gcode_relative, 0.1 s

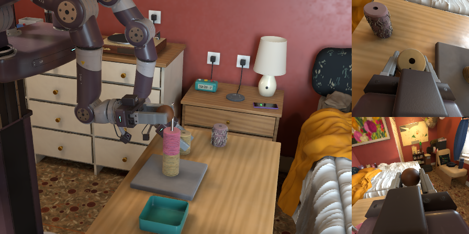R 576 -144 333, 99 8 11, 8 -100 0, 47. L 500 253 43, 82 12 -57, 14 -99 0, 59. Base. Camera 963 -1058 776, -33 85 -41, 92 38 4

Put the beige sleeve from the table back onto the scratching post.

T1 G91 G1 X0.0 Y0.0 Z0.0 A0.0 B0.0 C0.0 S36.6
T2 G91 G1 X-0.7 Y0.1 Z1.9 A0.0 B0.0 C0.0 S49.2
